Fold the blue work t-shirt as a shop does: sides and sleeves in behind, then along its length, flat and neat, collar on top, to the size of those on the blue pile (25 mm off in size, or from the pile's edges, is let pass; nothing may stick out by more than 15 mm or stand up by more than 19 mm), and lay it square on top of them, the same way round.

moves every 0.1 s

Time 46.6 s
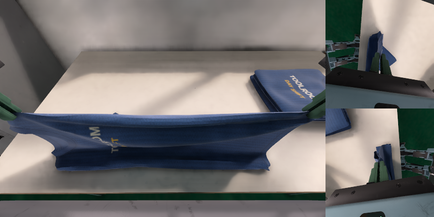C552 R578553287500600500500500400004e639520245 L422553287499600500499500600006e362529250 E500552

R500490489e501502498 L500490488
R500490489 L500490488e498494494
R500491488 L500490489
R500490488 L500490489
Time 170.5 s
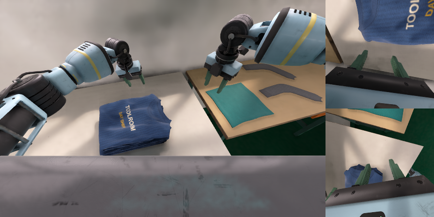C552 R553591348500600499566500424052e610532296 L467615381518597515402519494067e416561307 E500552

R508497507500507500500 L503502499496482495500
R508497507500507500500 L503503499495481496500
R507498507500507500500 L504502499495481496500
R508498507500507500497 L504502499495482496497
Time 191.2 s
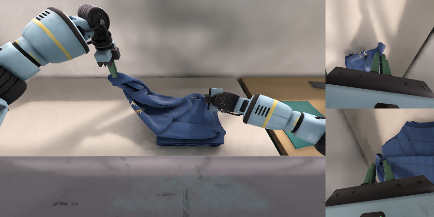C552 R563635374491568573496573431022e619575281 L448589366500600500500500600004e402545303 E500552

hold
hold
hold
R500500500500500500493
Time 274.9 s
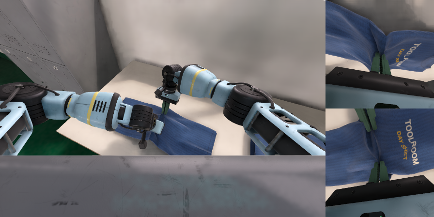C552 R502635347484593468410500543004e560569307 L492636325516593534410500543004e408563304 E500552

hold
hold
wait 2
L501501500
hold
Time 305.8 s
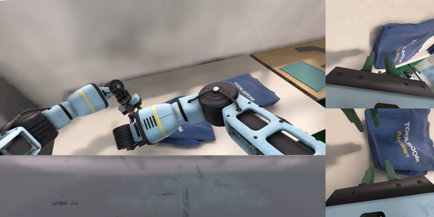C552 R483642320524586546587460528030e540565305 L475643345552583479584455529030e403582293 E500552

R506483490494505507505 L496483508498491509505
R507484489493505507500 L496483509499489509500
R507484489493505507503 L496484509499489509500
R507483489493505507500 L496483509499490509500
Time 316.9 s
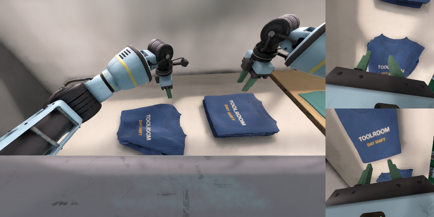C552 R585592352500600500500500400044e624544285 L510609359520598506500507400049e439568308 E500552

B504477513
R499500500 B503480511
B503483510
B502487508
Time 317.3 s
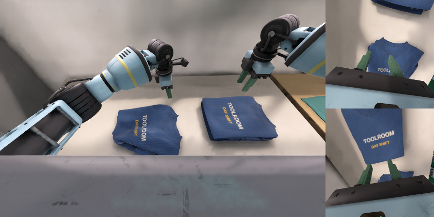C552 R585592352500600500500500400044e624544285 L510609359520598506500507400049e439568308 E500552

B502491505
B501495502
hold
hold
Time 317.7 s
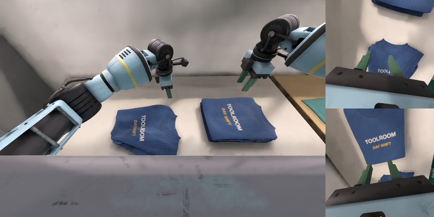C552 R585592351500600500500500400044e624544285 L510609359520598506500506400049e439568308 E500552

L500515505498500497500
L502531510496500495500
L502540512498500495500
L503537512502500495497
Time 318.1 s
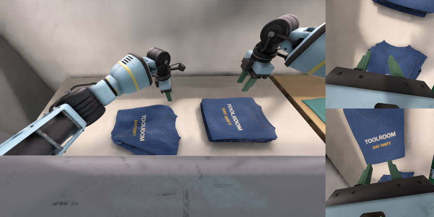C552 R585592351500600500500500400044e625544285 L511618362524597503500503400049e442572306 E500552

L502537511504500495500
L501537511504500495500
L501538512504499495500
L502537512504499495500
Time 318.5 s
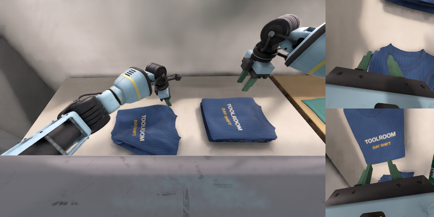C552 R585592352500600500500500400044e625544285 L511634367531595507501507400046e445578304 E500552

L503532508
L502526505
L503523504
L502523503
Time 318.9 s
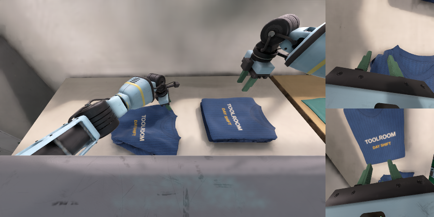C552 R585592352500600500500500400044e625544285 L512647370534593510501510401046e453579301 E500552

L501517501
L500510500
L500507500
L500506500
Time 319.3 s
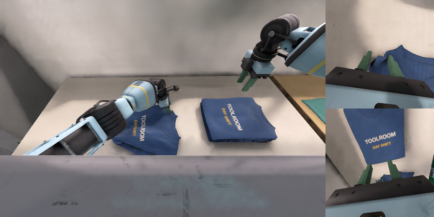C552 R585592352500600500500500400044e625544285 L513654370534593510501510401046e459579300 E500552

hold
L500503500
hold
L500503500500500500493
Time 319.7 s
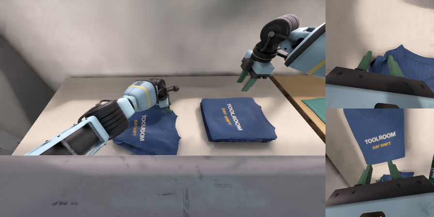C552 R585592352500600500500500400044e625544285 L513654371534593510501510401046e460578300 E500552

hold
hold
L500502501
L500502501501500500492
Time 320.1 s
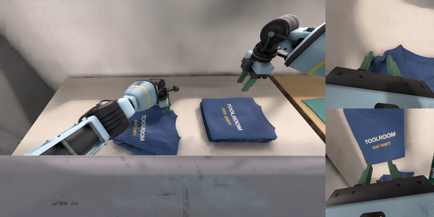C552 R585592352500600500500500400044e625544285 L513654370534593509501509400039e461578300 E500552

hold
hold
hold
L499503501500499500490
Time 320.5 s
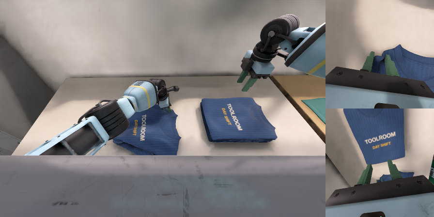C552 R585592352500600500500500400044e625544285 L513654370535593510501510401031e460578300 E500552

L499503501500499500490
L499502500501500501503
hold
L499502500500500500490
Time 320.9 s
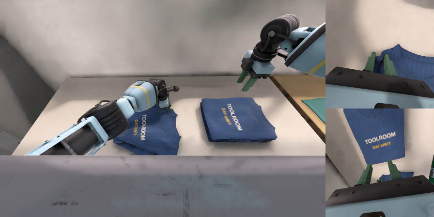C552 R585592352500600500500500400044e625544285 L513655370534593510501510401024e459579300 E500552

L500503500500500500490
L500502500500500500491
L500502500500500500503
hold
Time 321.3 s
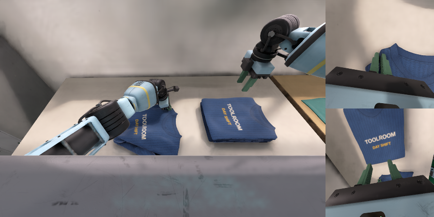C552 R585592352500600500500500400044e625544285 L513655370535593510501510401007e460578300 E500552

hold
hold
L499502500500500501491
L499502500500500501491
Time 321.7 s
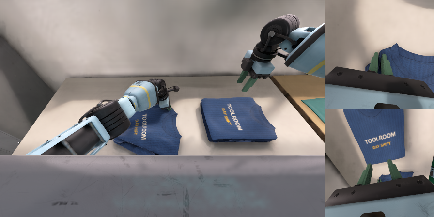C552 R585592352500600500500500400044e625544285 L513655371534593510501510401007e461578300 E500552

L499502500500500500495
L499502500500500500503
hold
hold
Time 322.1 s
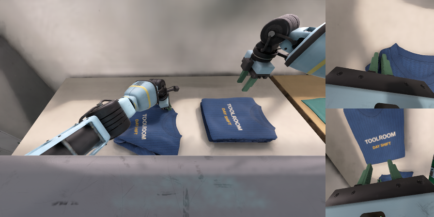C552 R585592352500600500500500400044e625544285 L513655371534593510501510401010e461578300 E500552

hold
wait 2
L499502499500500500495
L499502499500500500495
hold
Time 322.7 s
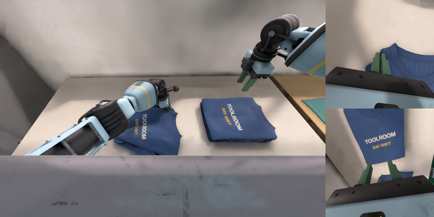C552 R585592352500600500500500400044e625544285 L513655370535593510501510401004e460578300 E500552

hold
hold
L499502500500500501490
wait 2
L499502500500499500500
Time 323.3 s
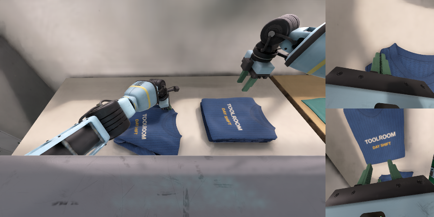C552 R585592352500600500500500400044e625544285 L513655370534593510501510401004e461578300 E500552

hold
hold
L496492499501506502500
L493481499502512503500
